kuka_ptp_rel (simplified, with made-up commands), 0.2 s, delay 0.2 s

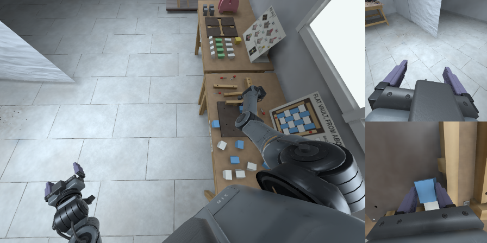R joints 25 22 66 44 43 -68 17, 284 -700 49, 0 0 -100, 81 -58 0, 47. L joints -21 25 5 130 10 -50 13, 484 392 356, 86 25 -44, 20 -97 -17, 94. Torso joints 579. Base. Head -36 69. Camera 205 -33 926, 29 -21 -93, -59 -81 0

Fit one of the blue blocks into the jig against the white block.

R: PTP_REL {A1 -0.20, A2 -0.88, A3 0.95, A4 1.69, A5 -0.41, A6 0.24, A7 -0.49}
R: GRIP(62.3)
